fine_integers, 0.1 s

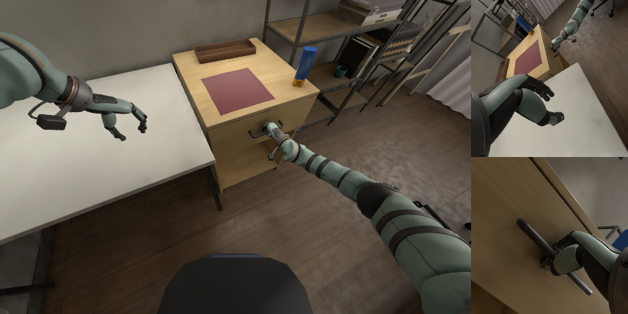R 722 -136 673, 65 29 -70, 64 29 71, 0, tips 13 33 104, 18 37 102, 4 32 100. L 485 267 923, -10 10 -99, -70 70 14, 35, tips 13 -15 104, 18 -63 105, 4 -63 105. Base. Head 0 42. Camera 213 0 1232, 54 0 -84, 0 -100 0
72220,-13612,67313,13905,21608,9011,0,1254,3272,10367,1755,3664,10213,401,3161,9997,48471,26711,92277,11709,-28507,-2002,3488,1264,-1547,10443,1770,-6292,10502,382,-6298,10506,0,0,0,-10,7317

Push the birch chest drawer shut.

72487,-13388,67364,13957,21724,8906,0,1647,6132,8895,1639,2519,9504,377,3175,9992,48445,26734,92301,11717,-28517,-2015,3474,1251,-1560,10443,1802,-6309,10519,379,-6290,10509,-5,-3,1,-10,7317
